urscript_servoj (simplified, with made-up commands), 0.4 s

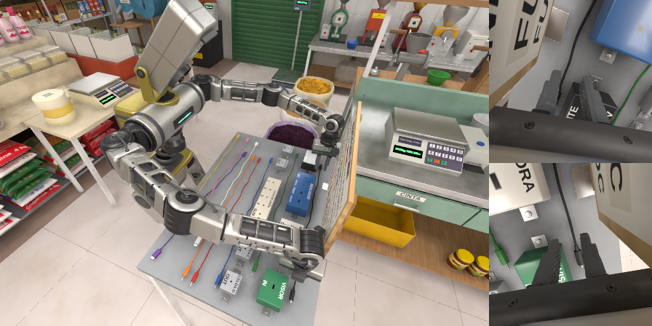R joints 91 23 -109 41 111 -76 -75, 614 -241 60, 2 11 -99, 100 -1 2, 26. L joints 83 28 -87 47 93 -82 -62, 602 241 58, 2 -13 -99, -99 -16 0, 26. Torso joints 415. Base. Camera 563 -545 747, -28 67 -69, 92 39 1
right: servoj([1.5889, 0.4075, -1.8985, 0.7101, 1.9353, -1.3249, -1.3073])
right: rq_move(194)
left: servoj([1.4544, 0.4891, -1.5249, 0.8264, 1.6183, -1.4319, -1.0892])
left: rq_move(195)
set_torso([0.415])
set_base([0.000, 0.000, 0.0000])

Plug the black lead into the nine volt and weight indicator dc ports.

right: servoj([1.5511, 0.3890, -1.8967, 0.6844, 1.9166, -1.2946, -1.3030])
left: servoj([1.4205, 0.4655, -1.5211, 0.7741, 1.6085, -1.4034, -1.1210])
